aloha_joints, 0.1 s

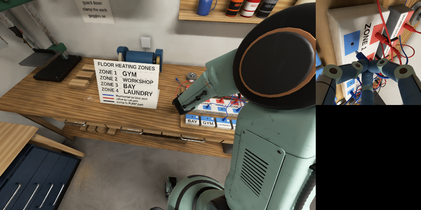R joints -24 22 131 -102 40 146, 480 48 123, 62 -39 -68, 60 -32 73, 0, tips 0 -8 146, 6 3 144, -8 3 145. Torso joints 313. Base. Camera 41 219 675, 57 7 -82, 13 -99 0
[-0.412, 0.381, 2.295, -1.779, 0.698, 2.556, 0.00, 0.000, -0.008, 0.146, 0.006, 0.003, 0.144, -0.008, 0.003, 0.145, 0.313, 0.000, 0.000, 0.000]

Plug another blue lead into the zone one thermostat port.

[-0.410, 0.384, 2.296, -1.791, 0.696, 2.570, 0.00, 0.000, 0.001, 0.141, -0.007, -0.003, 0.135, 0.005, -0.003, 0.136, 0.313, 0.000, 0.000, 0.000]
